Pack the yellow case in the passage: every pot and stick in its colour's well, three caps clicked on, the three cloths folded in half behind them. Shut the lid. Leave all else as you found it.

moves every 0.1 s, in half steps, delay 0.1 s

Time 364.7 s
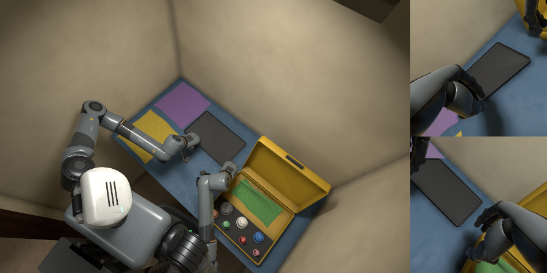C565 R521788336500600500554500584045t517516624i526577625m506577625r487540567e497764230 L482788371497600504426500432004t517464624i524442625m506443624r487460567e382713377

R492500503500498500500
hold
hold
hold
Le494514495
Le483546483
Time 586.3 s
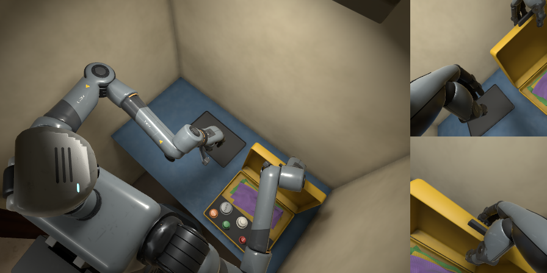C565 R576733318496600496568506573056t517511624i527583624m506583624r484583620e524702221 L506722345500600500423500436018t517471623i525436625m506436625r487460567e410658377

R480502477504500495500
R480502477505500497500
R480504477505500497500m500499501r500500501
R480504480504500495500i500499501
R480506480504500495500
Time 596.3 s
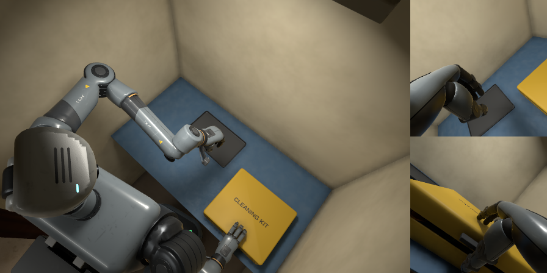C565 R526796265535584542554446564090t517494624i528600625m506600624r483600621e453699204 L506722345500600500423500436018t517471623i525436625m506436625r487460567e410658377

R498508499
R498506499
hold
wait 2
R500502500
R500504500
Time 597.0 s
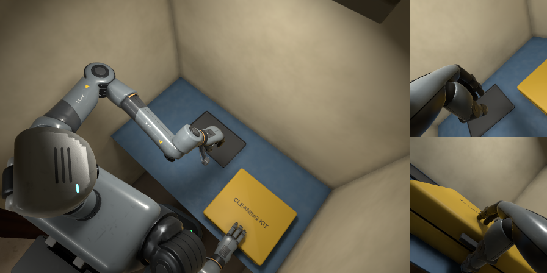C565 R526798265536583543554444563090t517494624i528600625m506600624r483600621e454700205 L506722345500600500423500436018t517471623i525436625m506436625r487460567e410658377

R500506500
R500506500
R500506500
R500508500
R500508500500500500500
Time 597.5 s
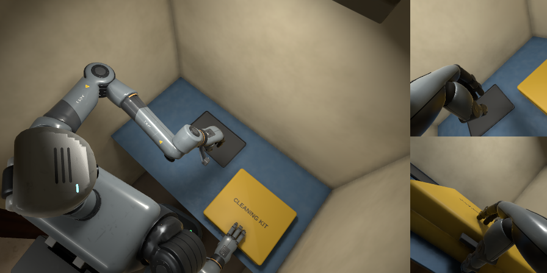C565 R526799265536583543554444563090t517494624i528600625m506600624r483600621e455701206 L506722345500600500423500436018t517471623i525436625m506436625r487460567e410658377

R500508500
hold
Rm500498501
hold
Ri500497501m500497501
hold
R502506501e515496486
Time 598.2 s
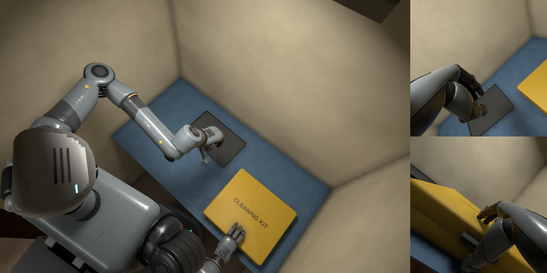C565 R526800265537582544553443563091t517494624i529601624m506602624r483600621e455701206 L506722345500600500423500436018t517471623i525436625m506436625r487460567e410658377

Ri500496501m500496501e531492471
Re540488463
R502506501e544488465
Re549488466
Re553488470
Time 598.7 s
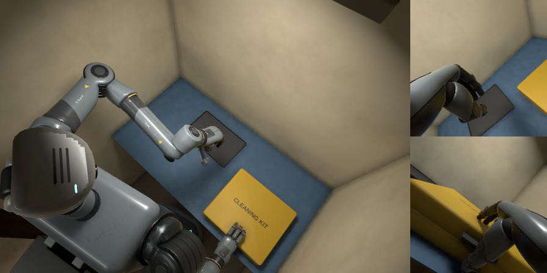C565 R526799265537582544553442562090t517494624i528600625m506601625r483600621e465698198 L506722345500600500423500436018t517471623i525436625m506436625r487460567e410658377

Rm500496500e556488472
R500508503e564488476
Re568488480
Ri500497501e573488484
R500508503e577490491
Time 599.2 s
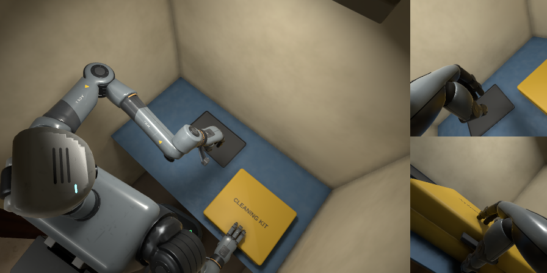C565 R526799265538582544553442562090t517494624i528600625m506600624r483600621e478696193 L506722345500600500423500436018t517471623i525436625m506436625r487460567e410658377

Re582490498
R499508504i500496501m500496501e583490506
Re586492514
Re585492521
Re581494529
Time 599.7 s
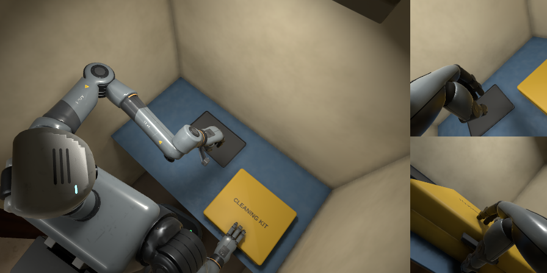C565 R526799265538581544553442562090t517494624i528600625m506600624r483600621e503693194 L506722345500600500423500436018t517471623i525436625m506436625r487460567e410658377

Rt500496499i500500501m500500501r500504500e573496532 Lt500504500i500496500m500496500
R499504502t500493498i500504499m500504501r499507500 Lt500509500i501491500m500491500
R497498500i500505499m500505501 Lt500514500i501486500m500486500
R493490496i500504499m500505501 Lt500517500i502483500m500483500
R489484491i500503499m500504500 Lt500518500i502483500m500482500
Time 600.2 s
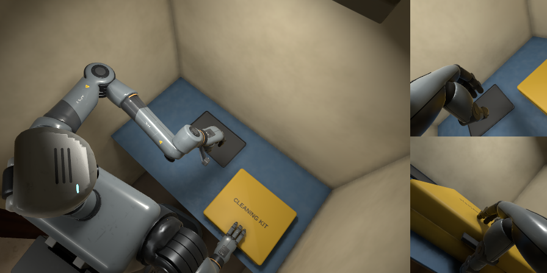C565 R526799265537582543553443563096t517488622i529605624m506605625r482606621e512691197 L506722345500600500423500436040t517481624i526425625m506425625r487460567e410658377

R483480483m500502499e509478489 Lt500518500i502483500m500483500
R483474480m500500499 Lt500516500i501485500m500483500
R488466487 Lt500517499i502484499m500483500
R494460495 Lt500512498
R497458497 Li501494499
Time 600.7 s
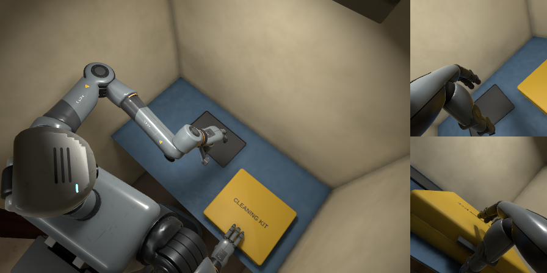C565 R522792261536583543553444563096t517487622i529605624m506607625r482607621e515684193 L506722345500600500423500436095t517508623i529397624m506396625r487460567e410658377

R498456499
R500456500
R500456500
R500456503500496500500
R503456505499494502500
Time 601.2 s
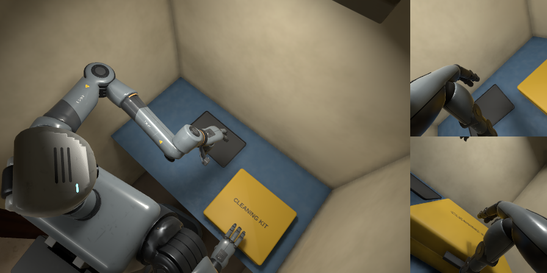C565 R522781261536583543554444563096t517487622i529605624m506607625r482607621e518677190 L506722345500600500423500436096t516513622i529394623m506393625r487460567e410658377

R506460505
R506462505500496500500
R505468504500496500500
R503474503499496502500
R502482504
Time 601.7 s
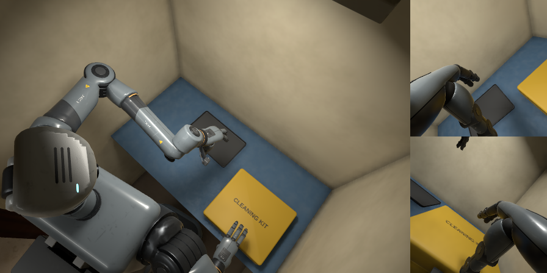C565 R523770262533584543551446566096t517487622i529605624m506607625r482607621e524665189 L506722345500600500423500436096t516513622i529394623m506393625r487460567e410658377

R502488501
R500494500
hold
hold
hold
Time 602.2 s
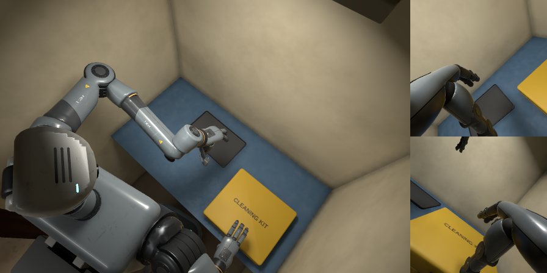C565 R523768262533584543551446567096t517487622i529605624m506607625r482607621e525664190 L506722345500600500423500436096t516513622i529394623m506393625r487460567e410658377

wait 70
R499500502
R492502509503498503500e490506494
R483502520506498505500e465514480
R480500523507498504500e438514464
R488498514e416510456
R501498498e404504455
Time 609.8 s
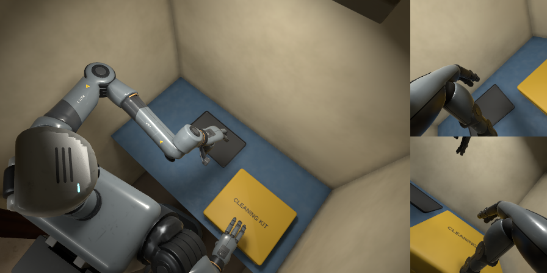C565 R520768266530583547552444565096t517487622i529605624m506607625r482607621e513667183 L506722345500600500423500436096t516513622i529394623m506393625r487460567e410658377

R513496482495502496500e407494461
R518496476494502495500e426490472
R514498481495502496500e455492484
hold
hold
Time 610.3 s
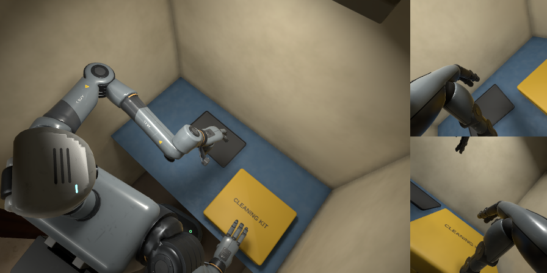C565 R523768263533584544551445567096t517487622i529605624m506607625r482607621e498665177 L506722345500600500423500436096t516513622i529394623m506393625r487460567e410658377

hold
hold
hold
hold
hold
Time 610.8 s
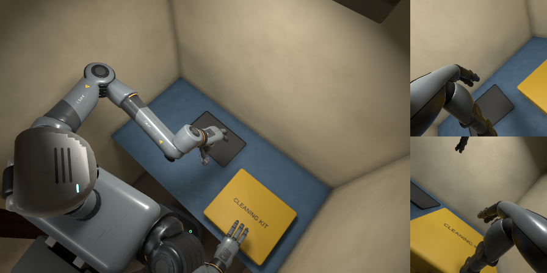C565 R523768262533584543551445566096t517487622i529605624m506607625r482607621e497665177 L506722345500600500423500436096t516513622i529394623m506393625r487460567e410658377

hold
hold
hold
hold
hold
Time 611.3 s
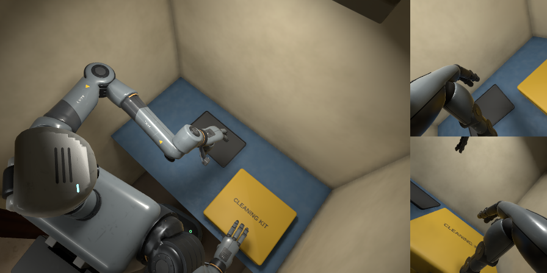C565 R523768262533584543551445566096t517487622i529605624m506607625r482607621e497666177 L506722345500600500423500436096t516513622i529394623m506393625r487460567e410658377

hold
hold
hold
hold
hold
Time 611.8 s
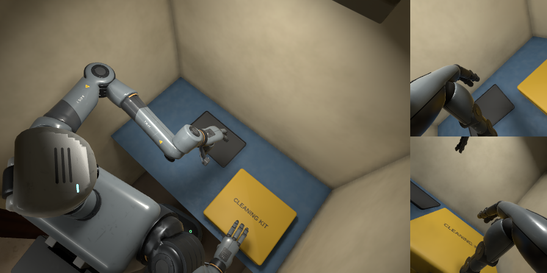C565 R523768262533584543551445566096t517487622i529605624m506607625r482607621e497666177 L506722345500600500423500436096t516513622i529394623m506393625r487460567e410658377

done
